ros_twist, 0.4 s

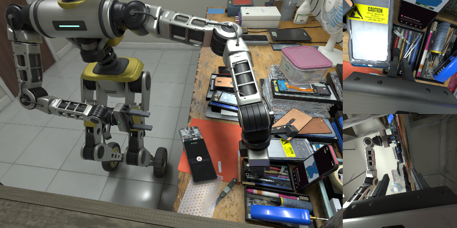R 224 256 781, 7 100 0, 0 0 -100, 60. L 374 636 778, 1 27 -96, 100 -3 0, 12. Camera 751 473 1328, -72 -17 -68, -17 98 -6

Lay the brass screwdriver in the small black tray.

right_twist: {linear: {x: 0.000, y: 0.000, z: 0.000}, angular: {x: 0.00, y: 0.00, z: 0.00}}
right_gripper: {position: 0.060}
left_twist: {linear: {x: 0.003, y: -0.021, z: 0.074}, angular: {x: 0.00, y: 0.00, z: 0.00}}
left_gripper: {position: 0.012}
